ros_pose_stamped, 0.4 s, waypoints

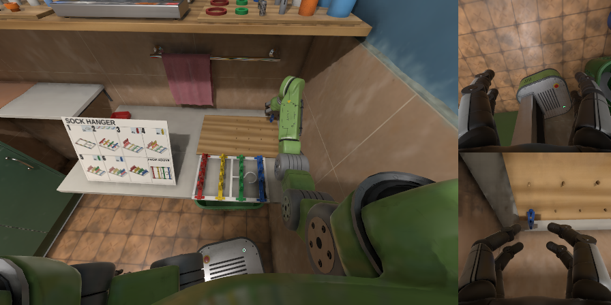R 711 -392 918, 50 -13 -86, 25 97 0, 41, tips 19 -28 146, 18 29 146, -18 28 146, -18 -28 146. L 84 439 684, 0 0 -100, 91 -42 0, 126, tips 18 74 147, 18 -74 147, -18 -74 147, -18 74 147. Base. Head -12 54. Camera 104 -15 1469, 57 -12 -81, -20 -98 0
right_pose: {position: {x: 0.7107, y: -0.3922, z: 0.9179}, orientation: {x: 0.121, y: 0.956, z: -0.033, w: 0.264}}
right_gripper: {position: 0.0414}
right_thumb: {thumb_x: 0.0188, thumb_y: -0.0284, thumb_z: 0.1461}
right_index: {index_x: 0.0184, index_y: 0.0290, index_z: 0.1465}
right_middle: {middle_x: -0.0184, middle_y: 0.0285, middle_z: 0.1465}
right_ring: {ring_x: -0.0184, ring_y: -0.0285, ring_z: 0.1463}
left_pose: {position: {x: 0.0835, y: 0.4393, z: 0.6841}, orientation: {x: 0.843, y: 0.538, z: 0.002, w: 0.001}}
left_gripper: {position: 0.1261}
left_thumb: {thumb_x: 0.0184, thumb_y: 0.0740, thumb_z: 0.1466}
left_index: {index_x: 0.0184, index_y: -0.0740, index_z: 0.1466}
left_middle: {middle_x: -0.0184, middle_y: -0.0741, middle_z: 0.1465}
left_ring: {ring_x: -0.0184, ring_y: 0.0741, ring_z: 0.1465}
base: {forward: 0.0000, left: 0.0000, turn_left: 0.000}
head: {pan: -0.202, tilt: 0.949}

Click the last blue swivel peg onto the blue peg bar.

right_pose: {position: {x: 0.7533, y: -0.4135, z: 0.9025}, orientation: {x: 0.122, y: 0.955, z: -0.034, w: 0.270}}
right_index: {index_x: 0.0184, index_y: 0.0292, index_z: 0.1464}
right_middle: {middle_x: -0.0184, middle_y: 0.0280, middle_z: 0.1463}
right_ring: {ring_x: -0.0184, ring_y: -0.0288, ring_z: 0.1460}
left_pose: {position: {x: 0.0835, y: 0.4395, z: 0.6840}, orientation: {x: 0.843, y: 0.538, z: 0.001, w: 0.001}}
